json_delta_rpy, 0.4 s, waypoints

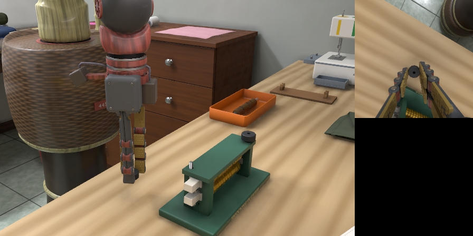R 639 -266 65, -1 0 -100, -60 80 0, 25. Camera 1055 -620 383, -61 70 -38, 75 66 1

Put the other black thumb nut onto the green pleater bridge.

{"arm": {"position": {"x": 43.9, "y": 21.4, "z": 40.1}, "rotation": {"roll": 0.7, "pitch": -0.2, "yaw": 50.0}, "grip": 0.13}}
